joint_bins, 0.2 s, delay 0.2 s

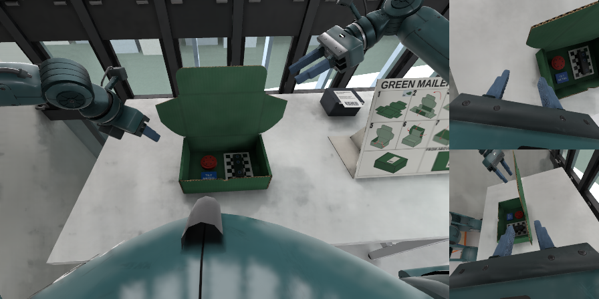R joints 78 55 -63 77 130 -83 -65, 524 -226 290, 1 82 -58, 100 -2 -1, 40. L joints 117 52 -123 120 82 -52 41, 467 176 170, 37 -21 -91, -48 -88 0, 57. Torso joints 369. Base. Head -5 50. Camera 106 -7 512, 64 -6 -77, -9 -100 0

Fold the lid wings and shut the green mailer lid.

128 128 128 128 128 128 128 93 114 139 142 97 179 139 32 132 128 128 128 128 128 128
